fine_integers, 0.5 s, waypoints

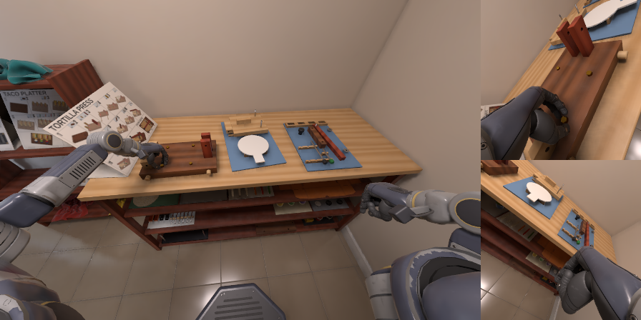R 304 -390 133, -1 0 -100, 100 1 -1, 0, tips 21 44 80, 17 48 124, 6 44 75, -10 40 66, -22 38 59. L 620 299 55, 0 0 -100, -87 50 0, 16, tips 15 -31 125, 24 -62 125, 6 -63 125, -10 -40 64, -21 -39 58. Base. Camera 113 -7 573, 70 -6 -72, -9 -100 0
30360,-38990,13253,-22134,-22253,86,0,2103,4430,8043,1719,4779,12448,598,4360,7457,-1010,4046,6631,-2204,3849,5947,62041,29861,5532,-15758,27149,-34,1598,1473,-3126,12453,2430,-6178,12522,571,-6270,12500,-983,-4026,6359,-2132,-3942,5754,0,0,0

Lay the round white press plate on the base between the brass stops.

30367,-38977,13256,-22135,-22255,93,0,2100,4379,8050,1686,4750,12477,578,4391,7382,-1020,3990,6681,-2199,3849,5938,61716,27073,8369,-16089,26627,-346,2201,1477,-2827,12453,2330,-6578,12522,671,-6570,12500,-982,-3998,6524,-2110,-3941,5912,1,2,0
